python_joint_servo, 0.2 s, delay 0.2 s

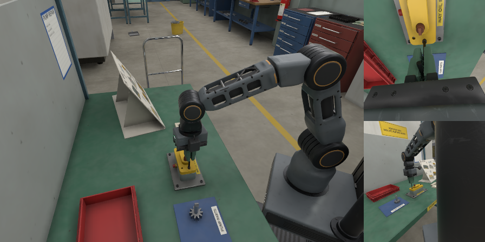R joints -30 17 97 0 66 77, 448 227 124, 1 1 -100, -73 -68 -1, 4. Torso joints 381. Base. Camera 241 696 633, 36 -72 -59, -90 -44 -1
arm.servo_j([-0.530, 0.292, 1.692, -0.001, 1.146, 1.349])
arm.gripper.move(0.004)
torso.move(0.381)
base.move(0.000, 0.000, 0.000)

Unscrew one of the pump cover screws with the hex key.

arm.servo_j([-0.536, 0.301, 1.685, -0.008, 1.148, 0.385])
arm.gripper.move(0.000)
